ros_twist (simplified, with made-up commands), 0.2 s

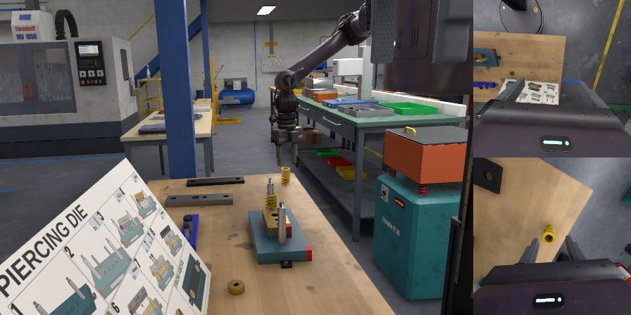R 274 -519 85, 0 0 -100, -87 -50 0, 54. L 337 406 438, 0 0 -100, 3 100 0, 110. Base. Camera 508 730 431, -4 -97 -25, -100 5 -4

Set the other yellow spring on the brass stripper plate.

right_twist: {linear: {x: 0.019, y: 0.017, z: -0.034}, angular: {x: 0.00, y: 0.00, z: 0.00}}
right_gripper: {position: 0.054}
left_twist: {linear: {x: 0.000, y: 0.000, z: 0.000}, angular: {x: 0.00, y: 0.00, z: 0.00}}
left_gripper: {position: 0.110}
cmd_vel: {linear: {x: 0.000, y: 0.000}, angular: {z: 0.00}}
